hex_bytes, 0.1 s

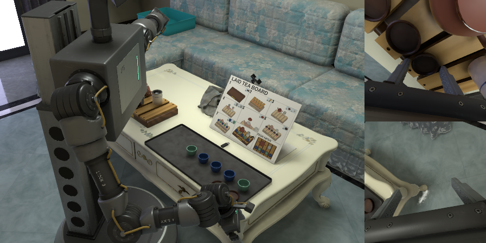R 204 957 794, 49 87 4, -8 9 -99, 110. L -261 980 1727, -1 98 -19, 100 0 -6, 66. Base. Camera 1505, 0 54 84, 100 0 0

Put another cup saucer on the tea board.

80080080080080080000073C8907DD80080080066E800800800
